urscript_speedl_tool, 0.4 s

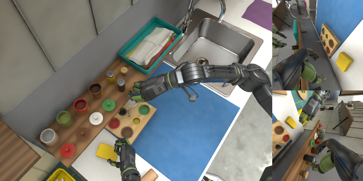R 8 708 393, -58 62 52, -67 0 -74, 48, tips 15 15 124, 23 78 125, 6 78 125, -10 40 67, -21 39 60. L -85 872 189, -72 61 33, -42 0 -91, 65, tips 15 -7 125, 24 -86 126, 7 -86 125, -10 -40 66, -21 -39 59. Base. Camera 1038, 0 88 48, 100 0 0

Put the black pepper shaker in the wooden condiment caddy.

speedl(in_tool([-0.024, 0.018, 0.086, -0.02, 0.00, -0.01]), a=5) # right
rq_move(127) # right
set_thumb([0.000, 0.000, 0.000]) # right
set_index([0.000, 0.000, 0.000]) # right
set_middle([0.000, 0.000, 0.000]) # right
set_ring([0.000, 0.000, 0.000]) # right
set_little([0.000, 0.000, 0.000]) # right
speedl(in_tool([0.000, 0.001, 0.001, 0.00, 0.00, 0.00]), a=5) # left
rq_move(84) # left
set_thumb([0.000, 0.000, 0.000]) # left
set_index([0.000, 0.000, 0.000]) # left
set_middle([0.000, 0.000, 0.000]) # left
set_ring([0.000, 0.000, 0.000]) # left
set_little([0.000, 0.000, 0.000]) # left
set_base([0.000, 0.000, 0.000])
